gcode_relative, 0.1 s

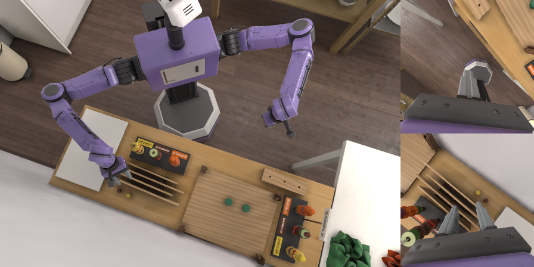R 503 -375 190, 40 4 -92, 19 -98 4, 41. L 467 280 255, 1 0 -100, 0 -100 0, 0. Base. Camera 659 -77 1303, -22 6 -97, 29 96 0

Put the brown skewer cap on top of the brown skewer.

T1 G91 G1 X4.5 Y-11.0 Z-7.1 A-0.3 B3.4 C1.8 S37.4
